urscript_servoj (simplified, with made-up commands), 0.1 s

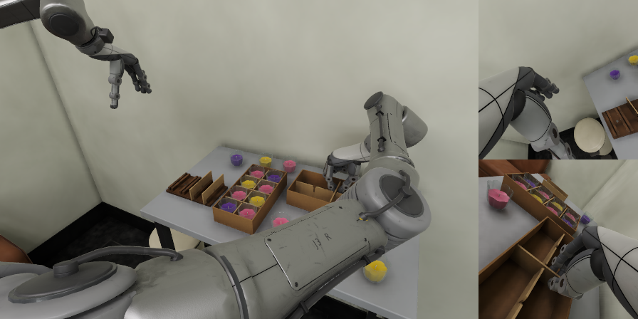R joints 61 49 -33 46 103 -92 -80, 731 -409 841, 1 8 -100, 11 99 8, 3, tips 17 39 135, 25 60 135, 7 58 135, -11 47 60. L joints 103 62 -72 98 -99 81 -120, 631 133 1114, 0 0 -100, -100 0 0, 104, tips 9 10 133, 25 -112 135, 6 -113 135, -11 -113 131. Torso joints 628. Base. Camera 46 -390 1339, 80 31 -52, 33 -94 -6
right: servoj([1.0650, 0.8614, -0.5833, 0.7960, 1.8031, -1.5970, -1.3918])
right: rq_move(247)
right: set_thumb([0.017, 0.039, 0.135])
right: set_index([0.025, 0.060, 0.135])
right: set_middle([0.007, 0.058, 0.135])
right: set_ring([-0.011, 0.047, 0.060])
left: servoj([1.7920, 1.0843, -1.2652, 1.7035, -1.7287, 1.4098, -2.1011])
left: rq_move(0)
left: set_thumb([0.009, 0.010, 0.133])
left: set_index([0.025, -0.112, 0.135])
left: set_middle([0.006, -0.113, 0.135])
left: set_ring([-0.011, -0.113, 0.131])
set_torso([0.628])
set_base([0.000, 0.000, 0.0000])

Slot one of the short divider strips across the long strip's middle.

right: servoj([1.0783, 0.8846, -0.5719, 0.8392, 1.8108, -1.6172, -1.3464])
right: rq_move(203)
right: set_thumb([0.016, 0.030, 0.135])
right: set_index([0.025, 0.070, 0.135])
right: set_middle([0.007, 0.070, 0.135])
right: set_ring([-0.011, 0.044, 0.067])
left: servoj([1.7926, 1.0851, -1.2649, 1.7050, -1.7285, 1.4102, -2.1004])
